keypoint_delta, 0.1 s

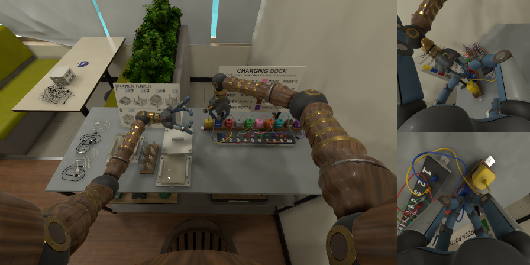R 133 783 678, 9 100 -3, 11 2 99, 1, tips 0 -7 178, 11 2 177, -2 13 178, -14 -1 180. L -34 677 589, 100 0 0, 0 0 -100, 40, tips 0 30 163, 146 0 157, 0 -30 162, -146 0 158. Base. Head 0 54. Camera 885, 0 81 59, 100 0 0

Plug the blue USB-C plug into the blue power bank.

R499505500502500503500500494t500509495i488498493m502487493r517501490 L500500501500500495500500504t500500500i500500500m500499500r500500500 B500500500 E500500
